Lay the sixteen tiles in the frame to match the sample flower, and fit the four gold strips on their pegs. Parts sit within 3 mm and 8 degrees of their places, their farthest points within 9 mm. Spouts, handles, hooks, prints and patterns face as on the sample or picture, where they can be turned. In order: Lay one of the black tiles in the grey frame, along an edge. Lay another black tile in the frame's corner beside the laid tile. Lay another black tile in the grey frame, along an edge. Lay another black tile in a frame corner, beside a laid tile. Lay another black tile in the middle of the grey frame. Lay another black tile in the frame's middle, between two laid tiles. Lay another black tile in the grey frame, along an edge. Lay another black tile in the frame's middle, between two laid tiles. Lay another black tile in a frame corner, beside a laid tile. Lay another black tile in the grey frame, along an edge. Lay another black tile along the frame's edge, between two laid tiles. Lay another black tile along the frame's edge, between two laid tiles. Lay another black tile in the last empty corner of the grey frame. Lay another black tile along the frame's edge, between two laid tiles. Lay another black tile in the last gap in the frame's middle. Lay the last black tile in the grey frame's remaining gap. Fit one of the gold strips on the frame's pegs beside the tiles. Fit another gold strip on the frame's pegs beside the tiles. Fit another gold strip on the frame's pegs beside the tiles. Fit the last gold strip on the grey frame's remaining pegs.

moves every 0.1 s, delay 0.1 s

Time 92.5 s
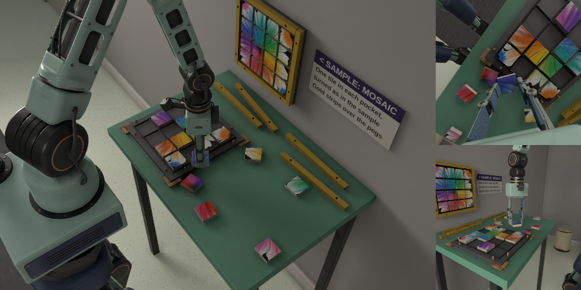C548 R488737461500600500490500600046e457586444

R479499553500482500500
R479499554500482500500
R479501554501482500500
R479501554501482500500
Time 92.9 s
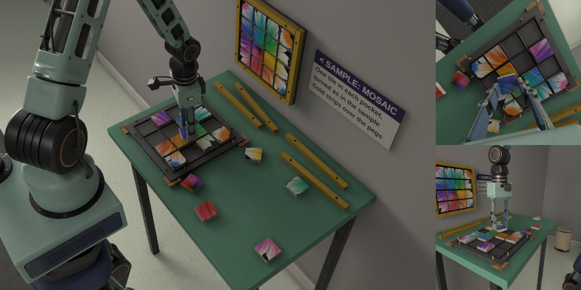C548 R478737487501600499460501592046e447591454

R481501549501484500500
R484502541501487500500
R489504528501491500500
R494505517501494500500
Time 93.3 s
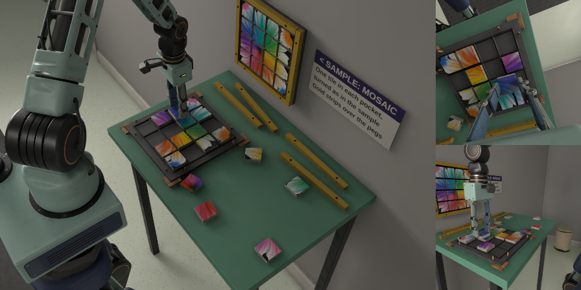C548 R471738504501600500444501583046e443598461

R497505508
R499503503
hold
hold
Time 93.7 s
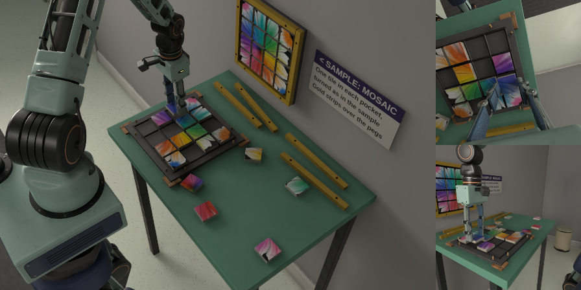C548 R470740508501600500441500581046e443599462

hold
hold
R500502500500500501500
R500505500
R500507500
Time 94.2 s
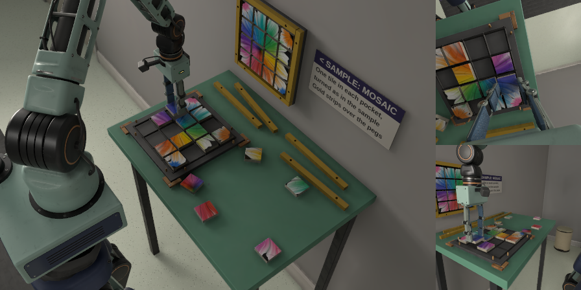C548 R470741508500600500441500581046e444600463

R500506500
R500504500
R500503500
hold
